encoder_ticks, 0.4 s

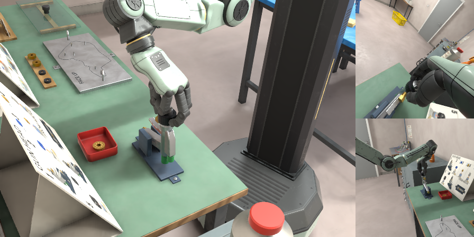R joints 10 42 65 39 -109 -85, 691 10 177, -1 0 -100, 4 100 0, 36, tips 20 26 148, 31 80 150, 9 82 149, -14 51 67. Torso joints 684. Base. Camera 1302 503 747, -64 -48 -60, -63 77 5
2164,2527,2788,2489,811,1076,36,20,26,148,31,80,150,9,82,149,-14,51,67,684,0,0,2048

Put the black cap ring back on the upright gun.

2168,2418,2986,2441,927,1387,20,21,45,144,29,68,146,9,76,148,-14,51,68,684,0,0,2048
